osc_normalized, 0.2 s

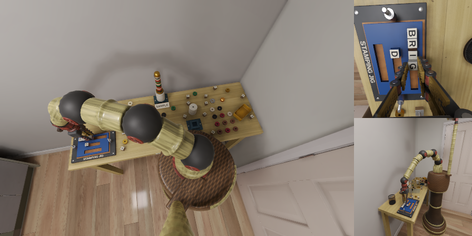R 697 254 76, -1 -1 -100, 75 -66 0, 21. Camera 21 148 1067, 26 -35 -90, -79 -62 1

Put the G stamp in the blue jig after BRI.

[-0.002, -0.001, -0.051, 0.000, 0.000, 0.000, 0.79]
